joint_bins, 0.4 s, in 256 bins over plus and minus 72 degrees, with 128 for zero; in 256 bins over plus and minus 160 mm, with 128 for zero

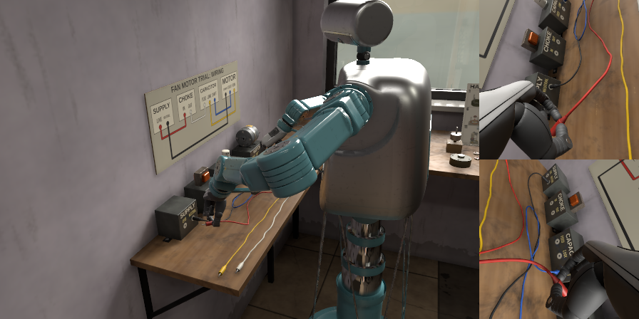R joints 50 52 -70 131 29 -68 28, 406 -151 101, 19 -18 -96, 70 71 0, 1, tips 18 35 106, 18 57 108, 6 45 63. L joints 62 85 -84 126 50 -41 9, 389 355 93, 10 27 -96, -75 65 11, 1, tips 18 -35 106, 19 -57 108, 7 -45 63. Torso joints 374. Base. Camera -126 1177 699, 41 -83 -38, -90 -43 -5

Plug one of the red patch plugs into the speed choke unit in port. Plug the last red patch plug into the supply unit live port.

139 103 120 111 140 134 110 0 128 128 128 128 128 128 128 128 128 133 119 129 113 169 133 72 0 128 126 127 128 130 127 128 128 128 127 128 128 128
